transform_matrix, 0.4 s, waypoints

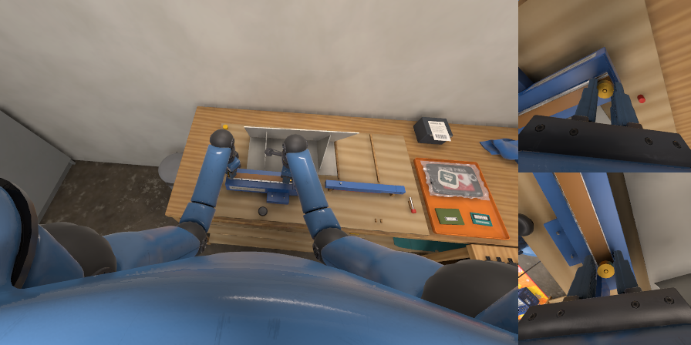R 501 -74 908, 0 0 -100, 99 -17 0, 29. L 501 161 909, 0 0 -100, 60 80 0, 23. Base. Camera 94 6 1711, 46 4 -89, 9 -100 0
right matrix: 0.169 0.986 -0.004 0.501 0.986 -0.169 -0.002 -0.074 -0.003 -0.004 -1.000 0.908; gripper: 0.029
left matrix: -0.798 0.603 0.000 0.501 0.603 0.798 0.000 0.161 0.000 0.000 -1.000 0.909; gripper: 0.023
base: 0.000 0.000 0.000

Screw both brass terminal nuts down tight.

right matrix: -0.588 0.809 -0.001 0.493 0.809 0.588 -0.004 -0.077 -0.003 -0.003 -1.000 0.908
left matrix: -0.015 1.000 -0.001 0.499 1.000 0.015 -0.001 0.161 -0.001 -0.001 -1.000 0.909; gripper: 0.019
base: 0.000 -0.001 0.000
